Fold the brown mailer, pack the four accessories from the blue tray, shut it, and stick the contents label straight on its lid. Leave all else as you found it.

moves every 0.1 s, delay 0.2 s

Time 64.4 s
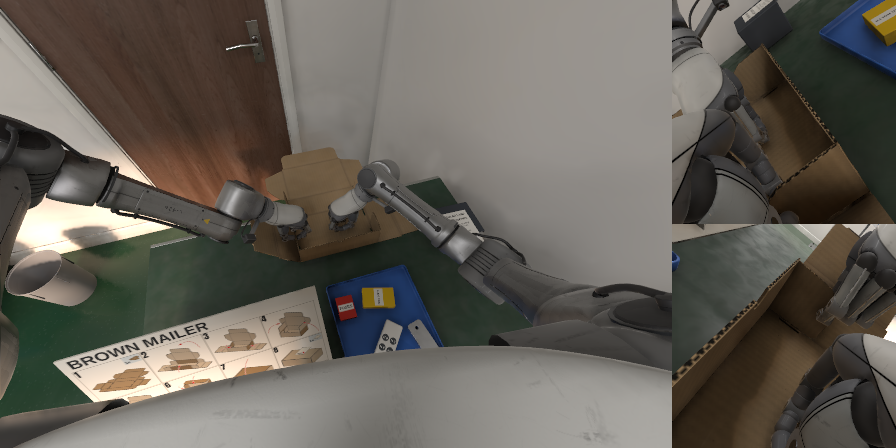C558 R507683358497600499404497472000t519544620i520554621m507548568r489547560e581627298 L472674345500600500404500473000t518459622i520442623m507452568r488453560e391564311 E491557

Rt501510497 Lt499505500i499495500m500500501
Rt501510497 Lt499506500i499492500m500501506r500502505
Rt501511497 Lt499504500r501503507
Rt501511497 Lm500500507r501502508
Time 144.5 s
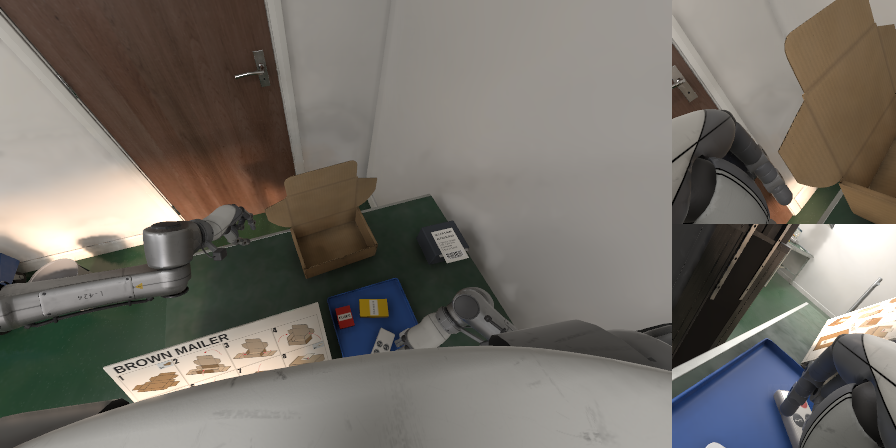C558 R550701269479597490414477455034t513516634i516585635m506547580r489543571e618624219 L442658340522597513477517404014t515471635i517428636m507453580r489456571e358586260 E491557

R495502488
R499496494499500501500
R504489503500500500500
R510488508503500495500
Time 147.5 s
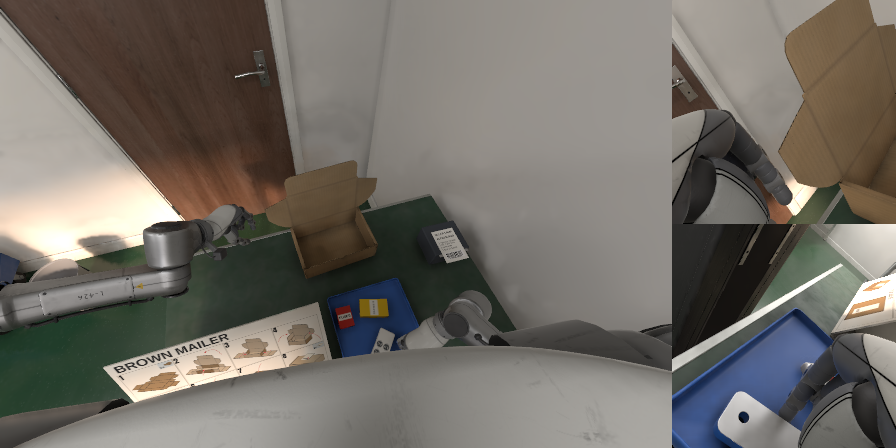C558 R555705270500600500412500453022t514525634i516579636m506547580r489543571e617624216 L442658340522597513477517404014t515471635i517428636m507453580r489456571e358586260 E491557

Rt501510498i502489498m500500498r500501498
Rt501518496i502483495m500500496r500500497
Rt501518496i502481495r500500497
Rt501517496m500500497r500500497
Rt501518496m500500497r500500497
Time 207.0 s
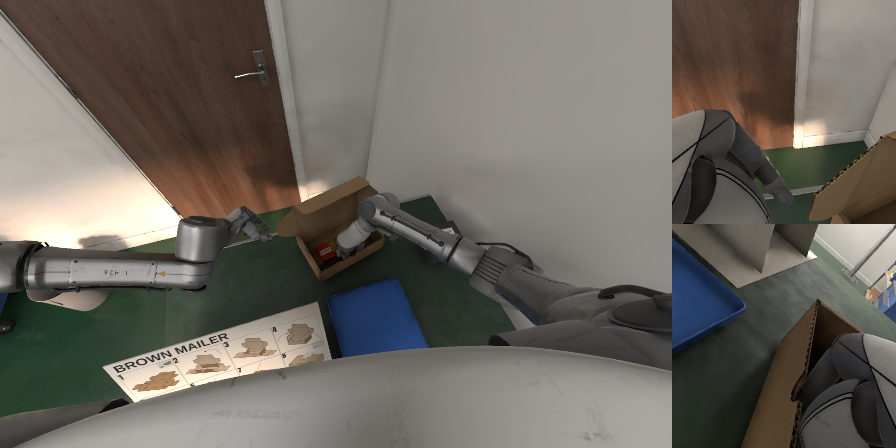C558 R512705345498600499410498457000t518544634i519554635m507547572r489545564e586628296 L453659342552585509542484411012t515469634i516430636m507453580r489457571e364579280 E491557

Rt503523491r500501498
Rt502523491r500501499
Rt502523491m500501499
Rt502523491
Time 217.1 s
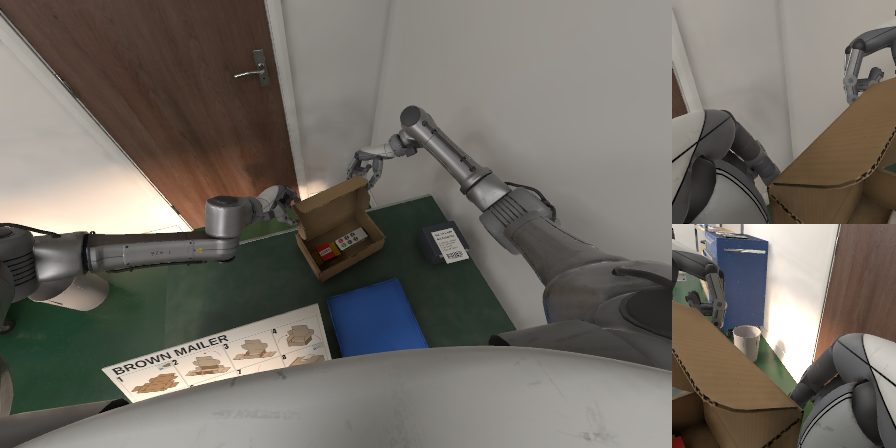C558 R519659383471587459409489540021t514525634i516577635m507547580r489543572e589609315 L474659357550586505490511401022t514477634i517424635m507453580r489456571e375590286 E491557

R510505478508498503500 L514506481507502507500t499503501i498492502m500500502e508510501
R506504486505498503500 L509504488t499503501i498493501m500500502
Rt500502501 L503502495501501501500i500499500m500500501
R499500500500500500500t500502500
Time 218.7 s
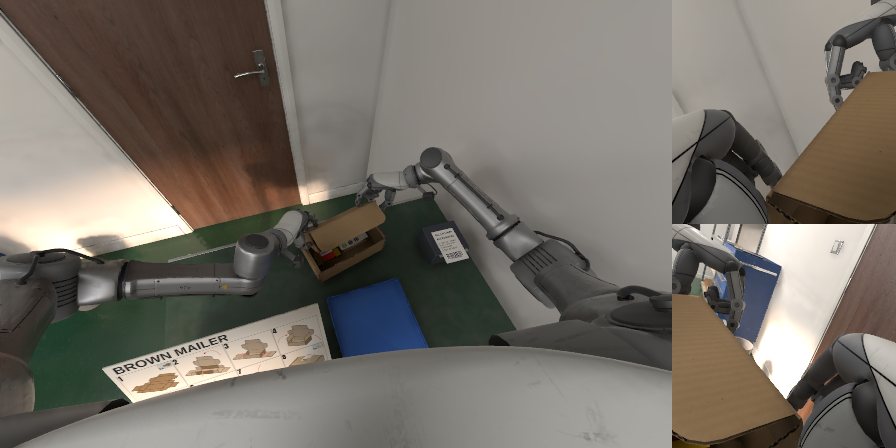C558 R527669367464592484409470529027t514521634i516581636m507547581r489544572e604621292 L485669344533592522479530407027t514480634i516419636m506453580r489456571e383605281 E491557

R511504497t499495500i500505500 L502508494498504506500t499503500i499494499
R516490503502501501500t499493499i500506499 L498498498488506507500t499504500i499494500
R521482500502504501500i500504500 L497493500484507508500
R523480490502507502500t500499500i500501500 L496492499483508509500
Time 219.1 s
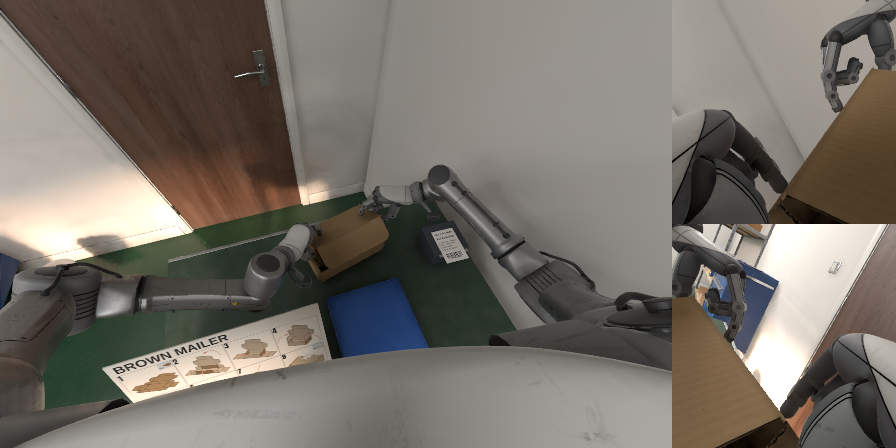C558 R530674364458591493411461525032t513518634i516584636m507547581r489544572e605624285 L487675340527592528474535410032t513482634i516415635m506453580r489456571e386610281 E491557

R525481475503511503500 L496492498483508509500t500499500i501501500
R522485464504514504500i500499500 L497492498485507507500t500499500i501503500e508455536
R513495456505515505500t500501500 L498494497491504504500i501505500
R502504453505515505500 Li501507500
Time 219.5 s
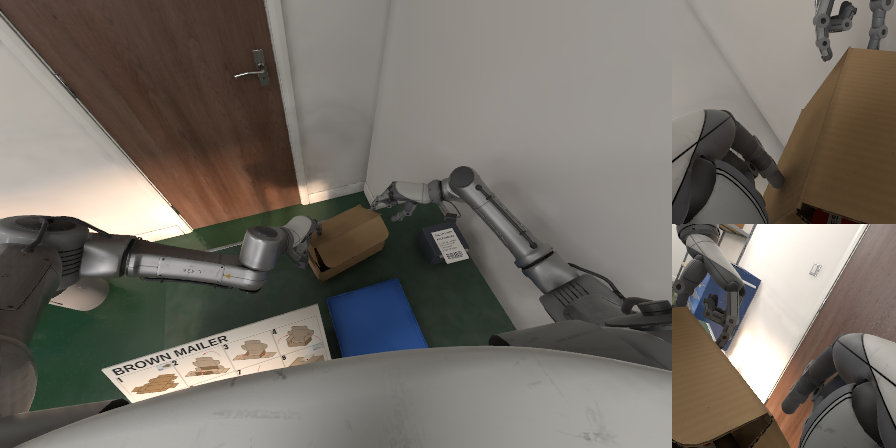C558 R540666360456590500415458533038t513514634i516588635m507547581r489544572e615623273 L485673339517599502461509408038t513485634i515409635m506453580r489456571e386593294 E491557

R493511452505515505500 Li501507500
R487515454505516505500 Li501507500
R477518461505516505500 Li501507500
R471517471505514504500 Li501507500
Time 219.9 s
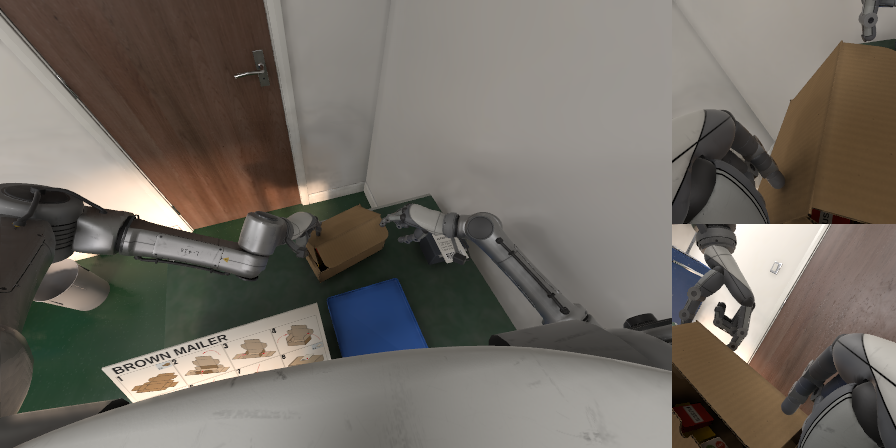C558 R542667342452586517427450547037t513514634i516587635m507547581r489544572e618627244 L484671339513599494458500409036t513484634i516411635m506453580r489456571e387585300 E491557

R480510484503509503500 Li501508500
R493503494501503501500
hold
Li501506500
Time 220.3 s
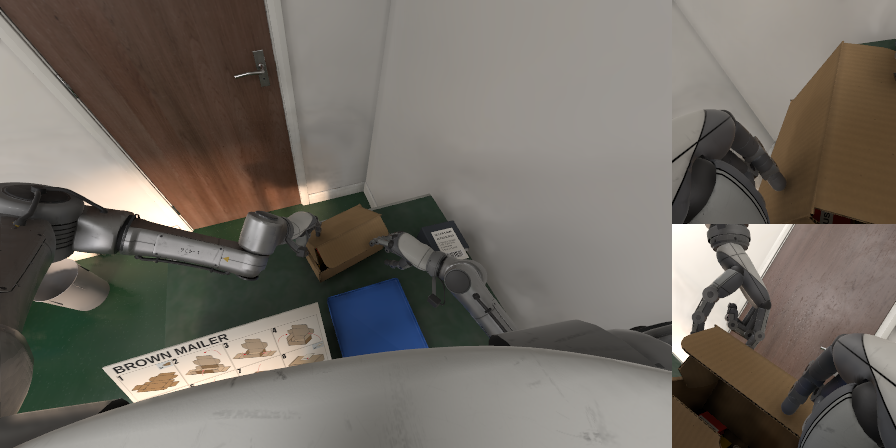C558 R534673331452582532441443557037t513514634i516587635m507547581r489544572e604634222 L484671339513599494458501409035t513484634i516413635m506453580r489456571e388585301 E491557

R500499499
Li501504500
R499498499 Li501503500
hold
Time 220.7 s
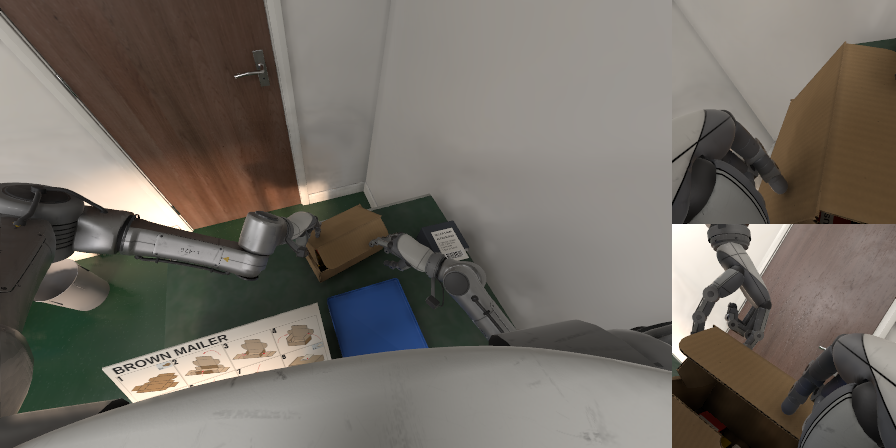C558 R533674331452582532441443557037t513514634i516587635m507547581r489544572e604634221 L484672339513599494458500409033t513484634i516416636m506453580r489456571e387585300 E491557

Li501503500
hold
Li501502500
hold
R499504500
R497511502 Li500502499
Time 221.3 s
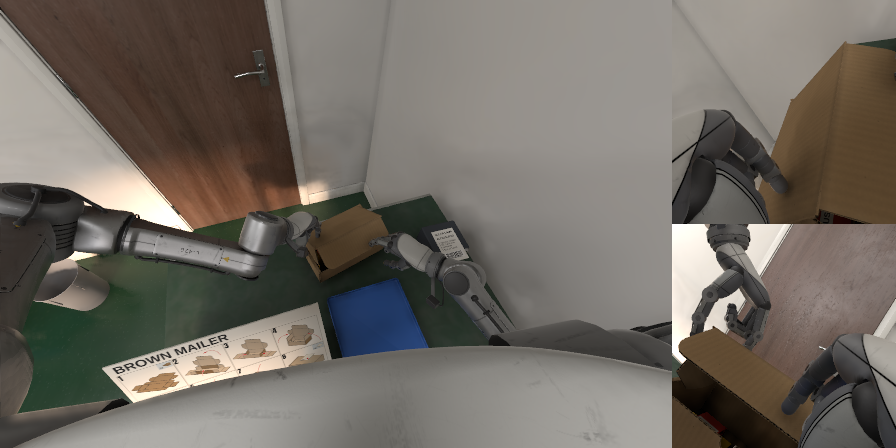C558 R533673331452582532441443557037t513514634i516587635m507547581r489544572e604634222 L484672339513599494458500409033t513484634i517416636m506453580r489456571e388585300 E491557

R496514505 Li500502499
R496515506e493505510 L500500499
R495514508 Li500501500
R494512509
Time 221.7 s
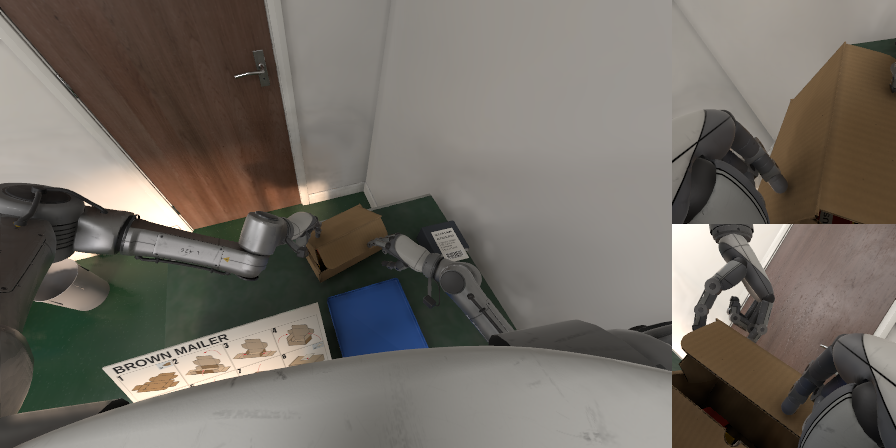C558 R532677332452582532441443557037t513514634i516587635m507547581r489544572e603634224 L484672339513599494458500409033t513484634i516416635m506453580r489456571e388585301 E491557

R493511511i500499500 Li500499500
R492510512
R494509508 L501502497
R498508502 L503505494i500499500
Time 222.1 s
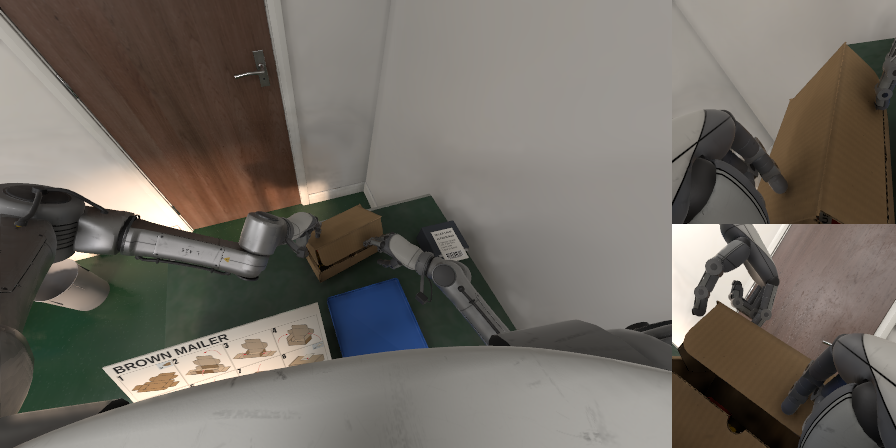C558 R530683337451581532441443557036t513515634i516587635m507547581r489544572e601637229 L484672339513599494458500409033t513484634i516416635m506453580r489456571e388586301 E491557

R501509498 L505508491
R501508497 L506509490i500499501
R502508496i500504501 L506510489i501500501
R503507495t500498500i500502501 L506510489
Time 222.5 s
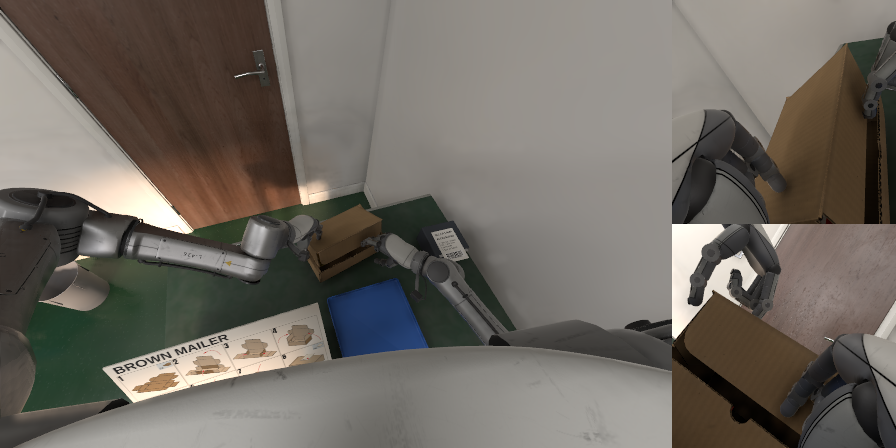C558 R529687338452582532441443557035t513515634i516584635m507547581r489544572e600637232 L485674337513599494458500409034t513484634i516414635m506453580r489456571e389588300 E491557

R512497494500501499500t500501500i499497500 L506510489i502503500
R526482493499503498500t501505500i500493500 L506511488499501500500i502504500
R534474500498506497500t502509500 L506512489i501504500
R536474514498510495500t502510500i500494500e491503488 L506512489i501504500e507509499
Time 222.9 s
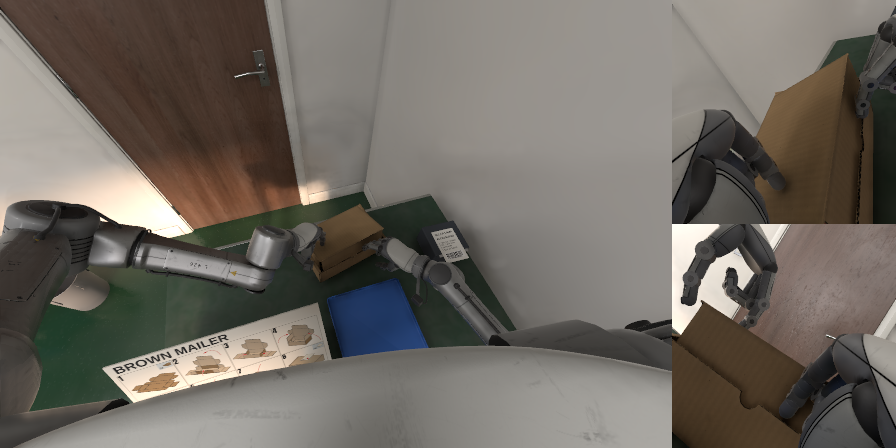C558 R531689337452582532441443557035t513514634i516583636m507547581r489544572e602636230 L487678333513599494458501409036t513484634i516412636m506453580r489456571e390593298 E491557

R535477526498513493500t502510500i500494500 L504511491i501504500
R533479530497514492500t500504499i500492498m500500499r500500499 L502510494
R532479531497515492500t500499500i500498500 L501510495
R533479531497515492500t500501500 L502510495i500502500
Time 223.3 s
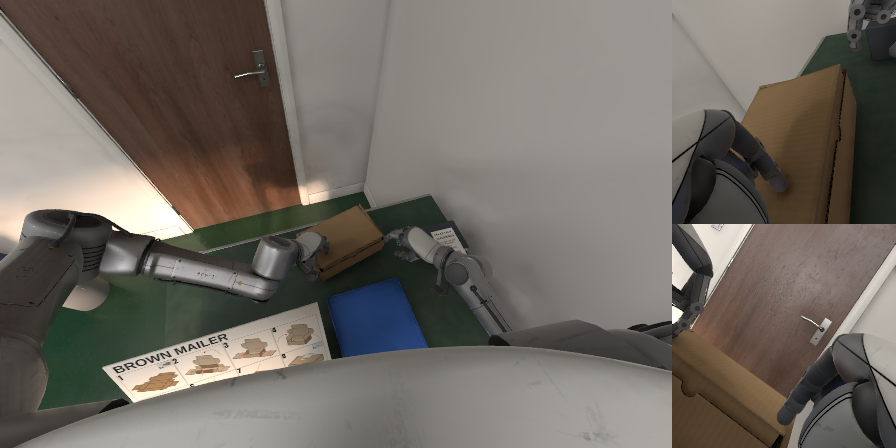C558 R547679342463586535445449566019t514525634i517575636m507547581r489544572e600636226 L490683329513599494457500410034t513484634i517414636m506453580r489456571e392597297 E491557

R524483522498511494500i500499500 L502507496
R510491509t501512498i501488497m500500498r500500498
R502498501t500501500i499500500m500500501r500500501 L495490499500501501500
Rt500499501i499504501m500500501r500500501 L488473500500503502500i499500500e487474510
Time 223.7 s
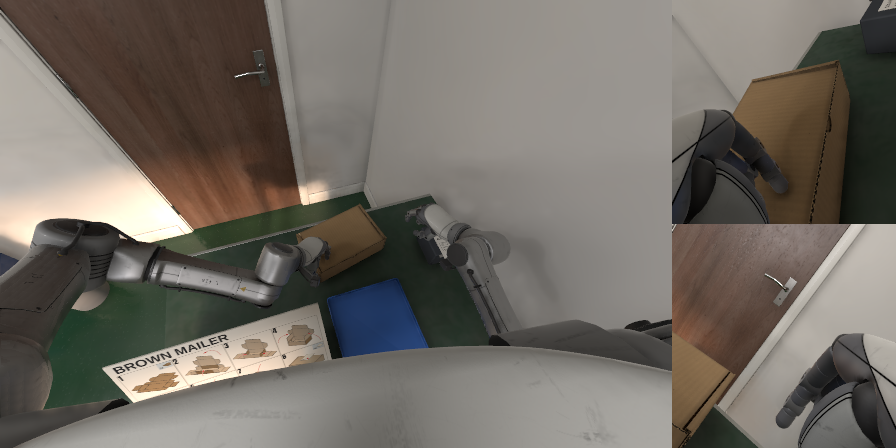C558 R561671354478591536454458578016t515527634i517572636m507547580r489544571e592640231 L491687328513599494457500410033t513484634i517416635m506453580r489456571e393601295 E491557

L481466505500506503500i499498500e483460514
L475472509500511505500e484454515
L472479511500514506500e487453515
L472483512500514507500
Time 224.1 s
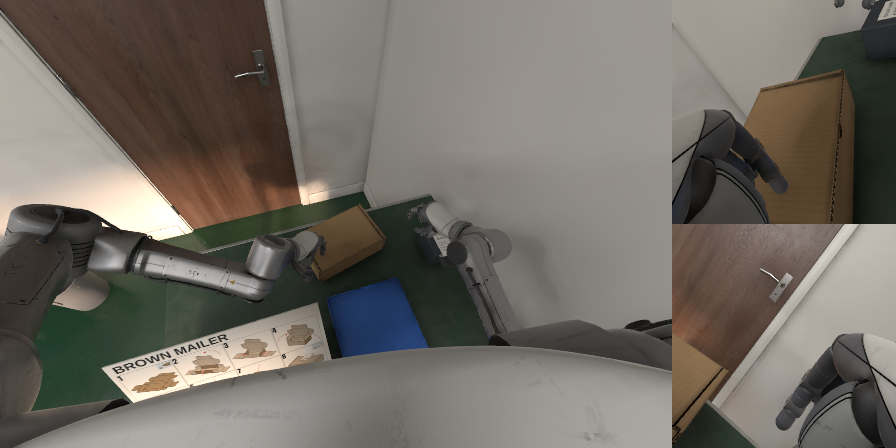C558 R561671355479591537455458579014t515529634i516571635m507547580r489544571e592641231 L486678329510599494453500412033t513484634i516416636m506453580r489456571e388592298 E491557

L472485512500515507500
L472486513500515507500
L480489509499511505500
L491494504
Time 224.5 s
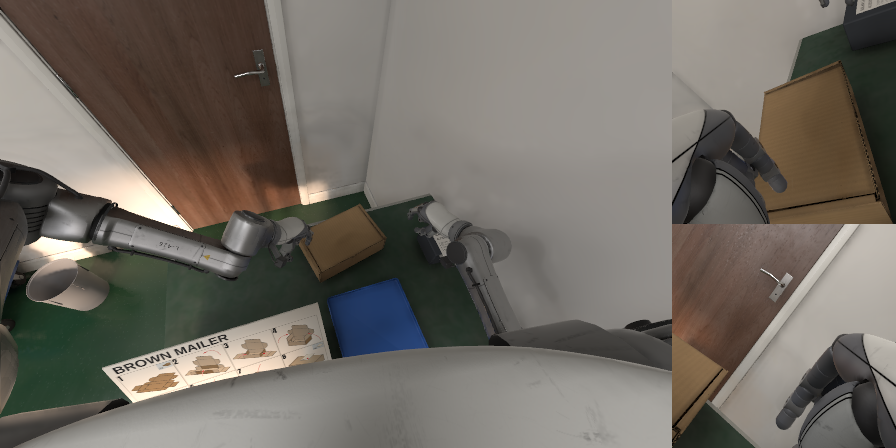C558 R561670355479591537455458579014t515529635i516571636m507547580r489544571e592641231 L474671334499600494436495424034t513484634i516415636m506453580r489456571e384573303 E491557

hold
hold
hold
hold
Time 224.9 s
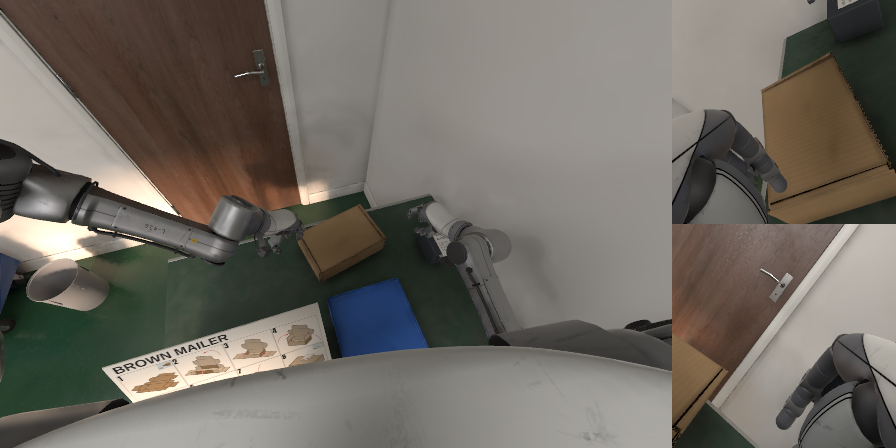C558 R561670355479591537455458579014t515529635i516571636m507547580r489544571e592641231 L468668336494600493429491430034t513484634i516415636m506453580r489456571e383564305 E491557

L500499498
R500500500 L500500497
hold
hold
L500499499
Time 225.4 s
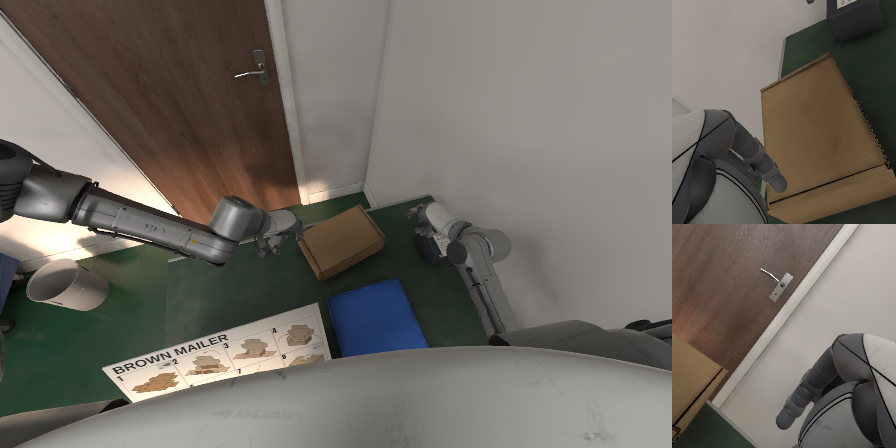C558 R561671355479591537455458579014t515529635i516571636m507547580r489544571e592641231 L468668336494600493429491430034t513484634i516415636m506453580r489456571e383564305 E491557

Re509496502
Re529488504
R501499499e541482507
Re542480510
Re539479512
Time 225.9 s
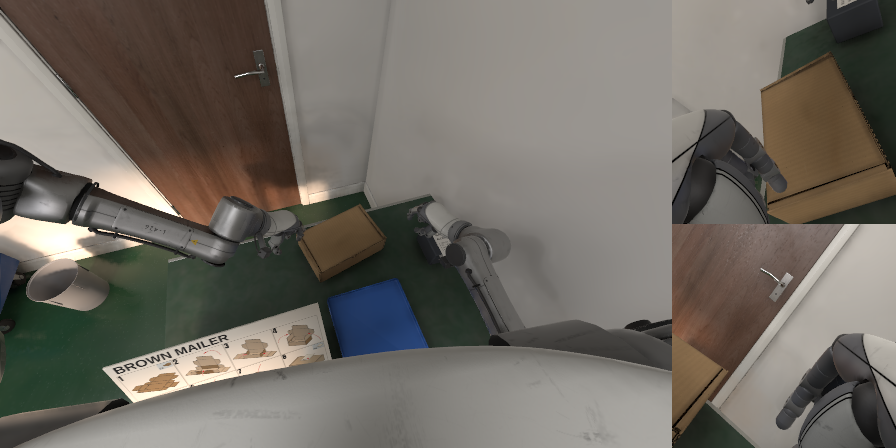C558 R561671355479591537455458579014t515529635i516572636m507547580r489544571e597639231 L468668336494600493429491430034t513484634i516415636m506453580r489456571e383565305 E491557

Re535479513
Re530480514
Re525482514
Re515488510
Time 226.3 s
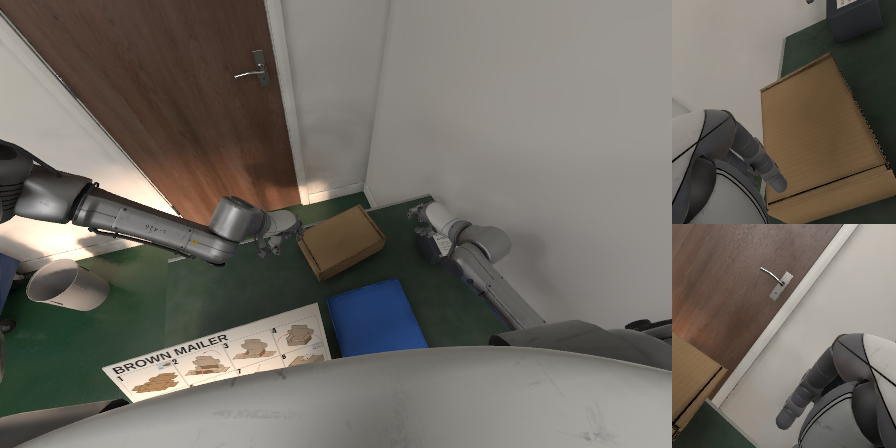C558 R561671355480591536455458579014t515529635i516572636m507547580r489544571e614630235 L468668336494600493429491430034t513484634i516415636m506453580r489456571e383565305 E491557

hold
hold
R514501484504503501500
R530503470507506503500
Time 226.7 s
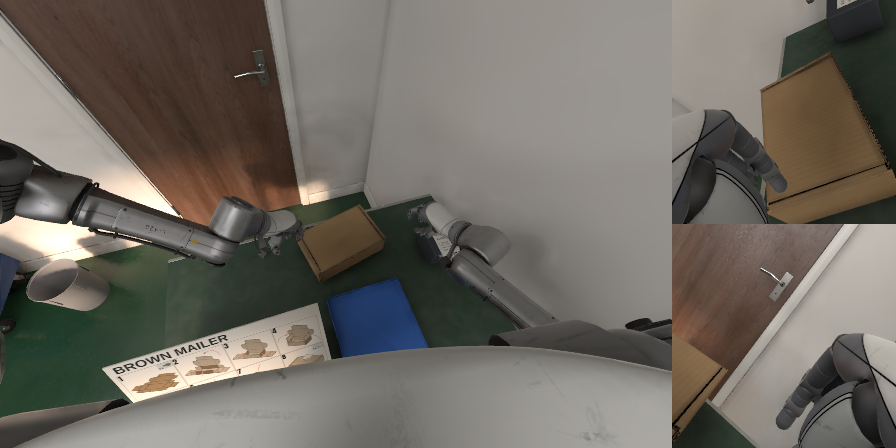C558 R561671355479591537455458579014t515529635i516572636m507547580r489544571e621625239 L468668336494600493429491430034t513484634i516415636m506453580r489456571e383565304 E491557

R536503463509507504500
R536503463509507504500
R536504465509508503500
R536505466509508503500
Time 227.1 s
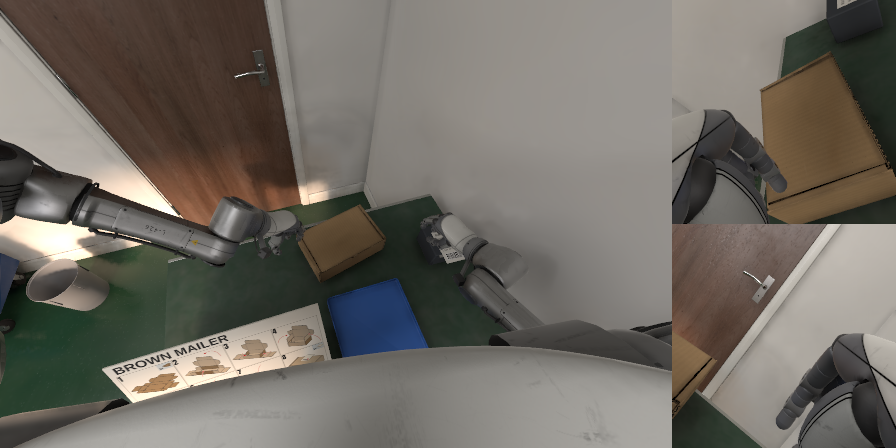C558 R571672345479587545462450578014t515529635i516572636m507547580r489544571e619624222 L468668336494600493429491430034t513484634i516415636m506453580r489456571e383565304 E491557

R536505465509507503500
R536505465510507503500
R536509467510508504500
R533515474509507504500
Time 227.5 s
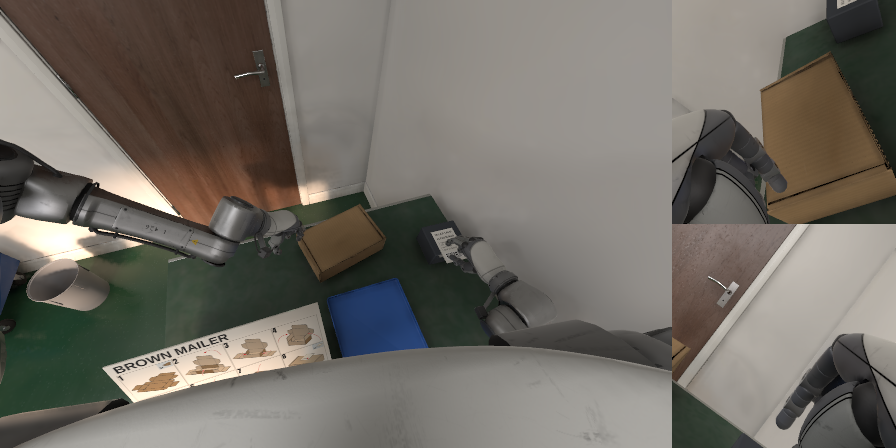C558 R587673331480579558472438574014t515529635i516572636m507547580r489544571e615620203 L468668336494600493429491430034t513484634i516415636m506453580r489456571e383565305 E491557

R519525496506505502500
R504531516
R498521516
R499506506500501500500
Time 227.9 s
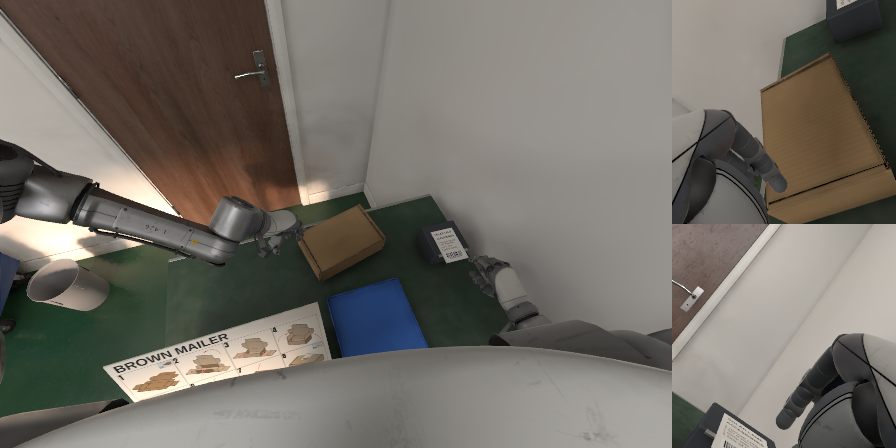C558 R599680323482570569482428568014t515529635i516572636m507547580r489544571e610620198 L468668337494600493429491430034t513484634i516415636m506453580r489456571e383565306 E491557

hold
L500498497501500500500
hold
hold
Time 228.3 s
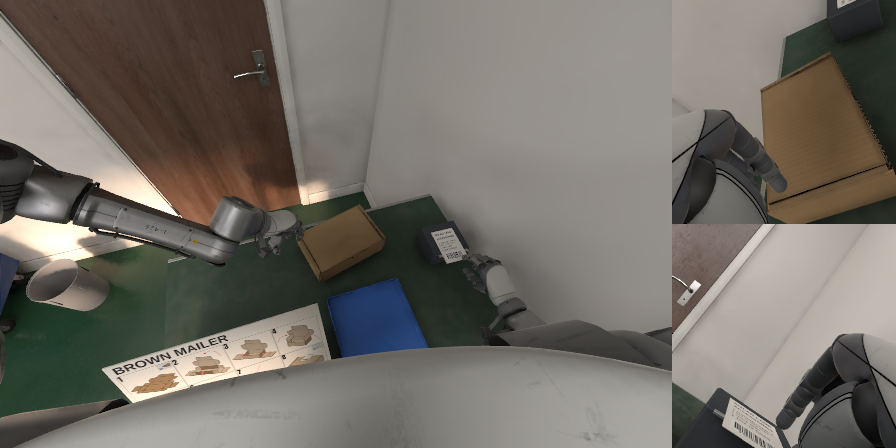C558 R599685327482569570483428567014t515529635i516572636m507547580r489544571e608624202 L468668336494600493429491430034t513484634i516415636m506453580r489456571e383565304 E491557

hold
hold
Lt500501500i501498500m500500501
L499499498t499506501i501492501m500499512r500501505
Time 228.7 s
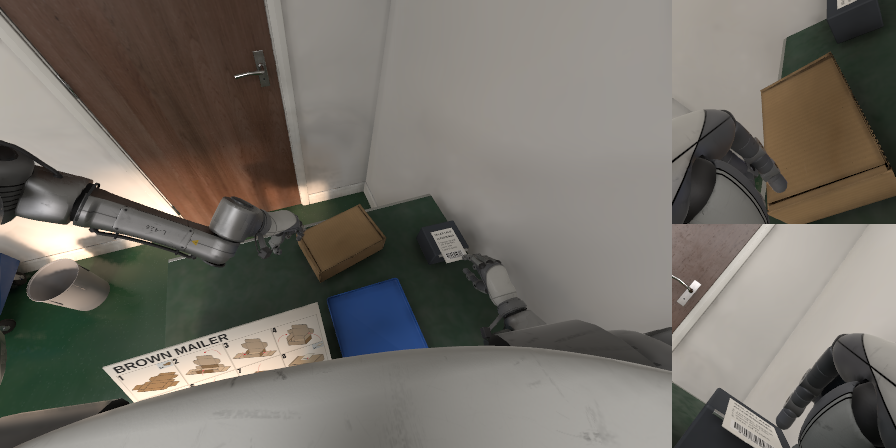C558 R599685327483570570483428567014t515529635i516572636m507547580r489544571e608624202 L468668336494600494429491430034t513484634i516415636m506453580r489456571e383565305 E491557

Lt497515501i505486501m499490533r499500526
Lt497521500i506479500m499460549r498471553
Lt497519498i507482498m500445539r498441551
Lm501455517r501442528
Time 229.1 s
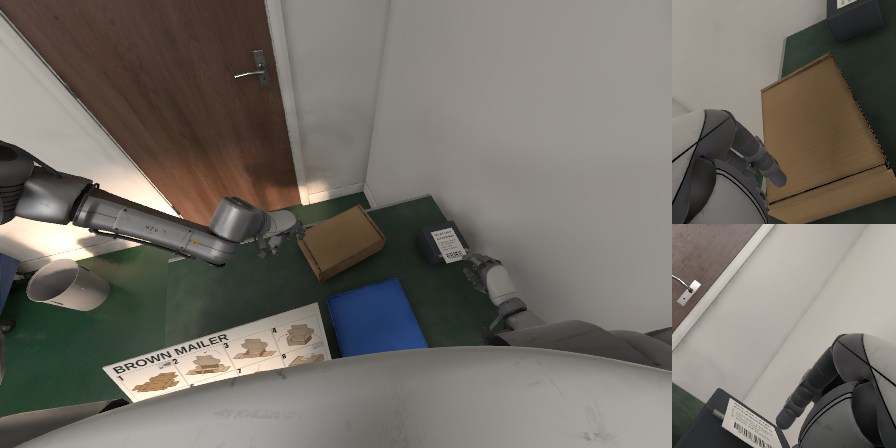C558 R599685327483570570483428567014t515529635i516572636m507547580r489544571e608624202 L468668336494600494429491430046t512491635i518406637m506452597r489459582e383565305 E491557

Lm501477502r501465505
Lm501487500r501485499
Lr500490499
R498502502t501505500i500496500
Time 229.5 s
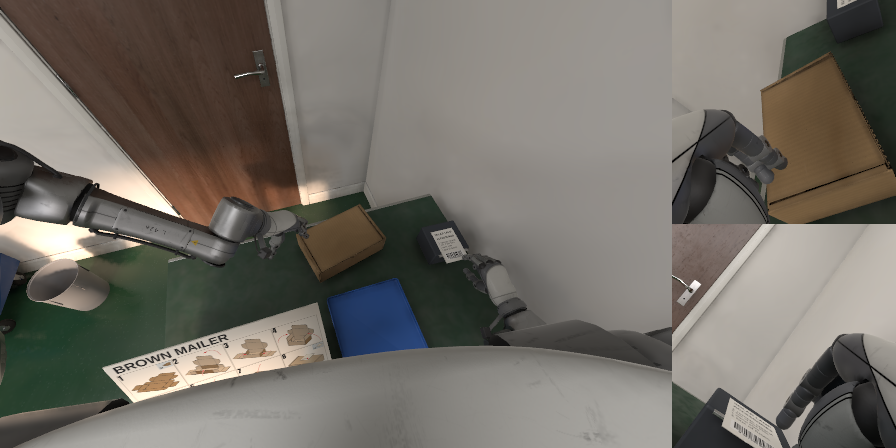C558 R599685327483570570483428568014t515529635i516572636m507547580r489544571e608624202 L468668336494600494429491430100t509510633i524392636m506396635r488397632e383565305 E491557

R496506509t500504499i500497499
R495508515t501510498i501491498m500500498r500500498
R495509517t500502500i500498500m499500500r500499500
R496507512t500504499i500497499m499500500r500500499
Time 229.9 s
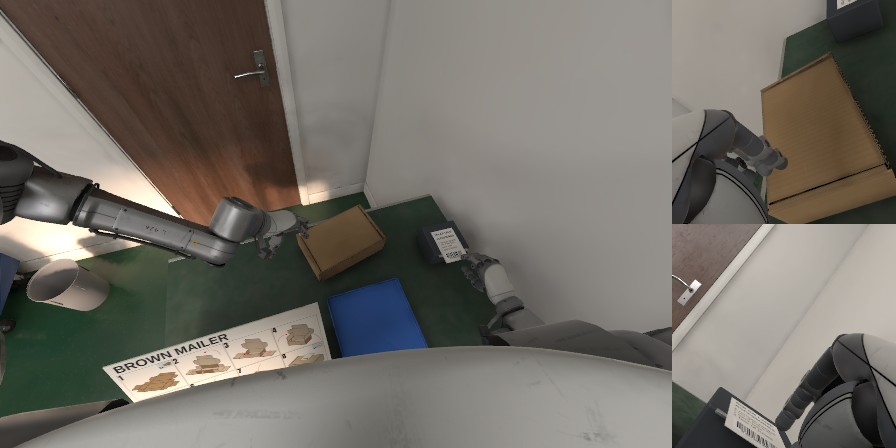C558 R598686329483569570483428567009t516533634i516569635m507547580r489544571e608625204 L468668336494600494429491430104t509510633i525392636m507388636r488387631e383565305 E491557

R498503505t500497501i500503501m500500501r500500501
Ri500501501
hold
Rt501502500i500499500
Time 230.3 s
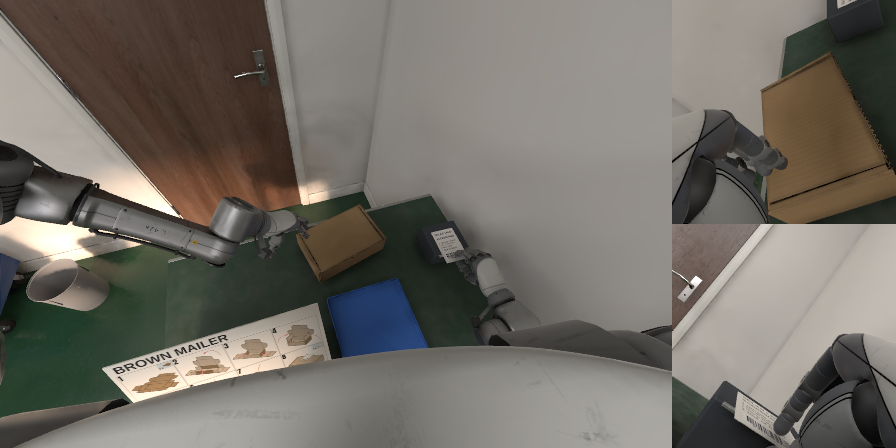C558 R597690334483570570483428567003t516537634i517565634m506547580r489543570e607628209 L468668336494600494429491430104t509510633i525392636m507388636r488387631e383565304 E491557

Rt501505500i500495500
Rt501505500i500495500
Rt501504500i501495500
Rt501504500i501494500
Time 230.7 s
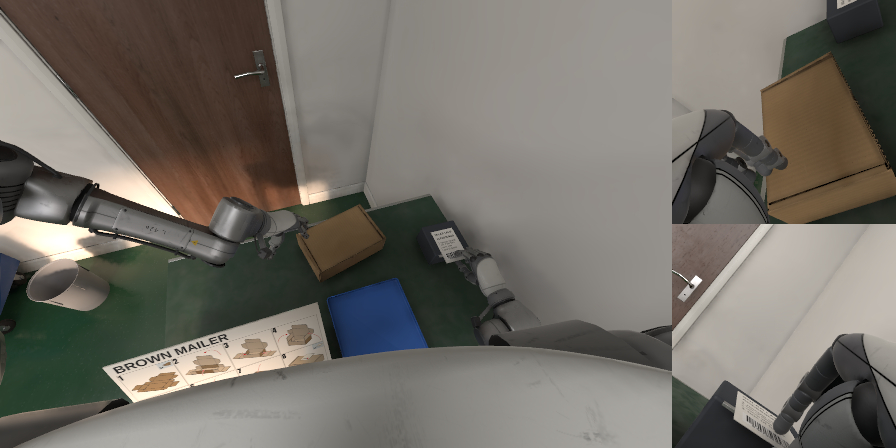C558 R597690334483570570483428567003t516537634i517565636m507547580r489543571e607628209 L468668336494600494429491430104t509510633i525392636m507388636r488387631e383565305 E491557

Rt501504500i501496500
Rt500501500i500498499
Rt501507498i501492497m500500499r500500499
Rt501513495i502486494m500500496r500500497
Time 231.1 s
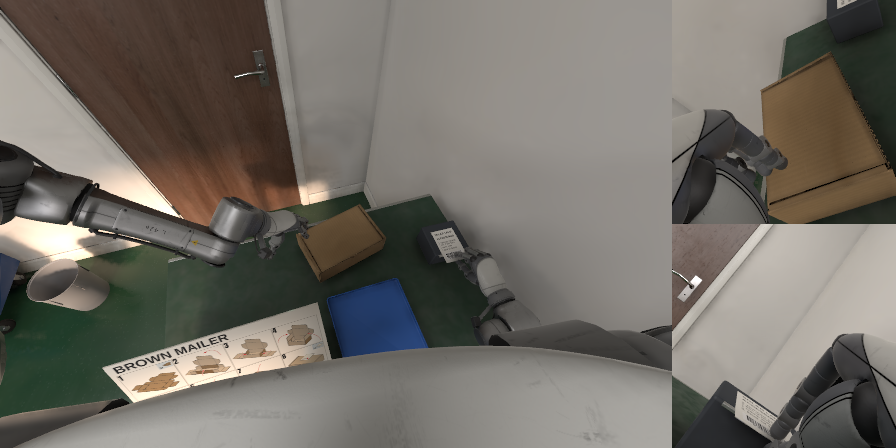C558 R597689334483570570483428567000t517540635i518561636m507547580r489543571e607628209 L468668336494600494429491430104t509510633i525392636m507388636r488387631e383565305 E491557

Rt502517493i503482493
Rt501516494m500500497r500500497
Rt501515494m500500497r500500497
Rt501514495m500500497r500500497
